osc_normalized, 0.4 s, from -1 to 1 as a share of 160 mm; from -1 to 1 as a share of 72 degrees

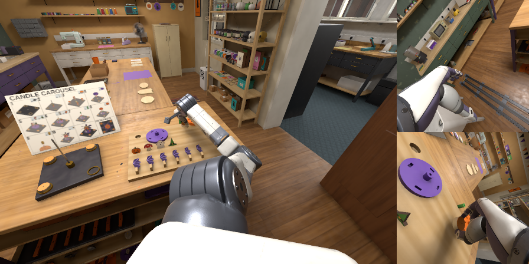R 256 -780 93, -19 -30 -93, 72 -69 8, 19, tips 15 23 124, 15 71 125, 6 44 63, -10 42 56, -22 42 51. L 555 313 248, 0 0 -100, -100 0 0, 96, tips 15 12 123, 21 -106 124, 4 -106 125, -13 -107 122, -28 -104 102. Base. Head -81 37. Camera 64 -86 577, 13 -78 -61, -99 -16 0

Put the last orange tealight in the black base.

[0.486, 0.480, 0.037, -0.003, 0.003, 0.042, 0.91, 0.000, 0.000, 0.000, 0.000, 0.000, 0.000, 0.000, 0.000, 0.000, 0.000, 0.000, 0.000, 0.000, 0.000, 0.000, 0.000, 0.000, 0.000, 0.000, 0.000, 0.000, -1.00, 0.000, 0.000, 0.000, 0.000, 0.000, 0.000, 0.000, 0.000, 0.000, 0.000, 0.000, 0.000, 0.000, 0.000, 0.000, 0.000, 0.000, 0.000, 0.000, 0.000]
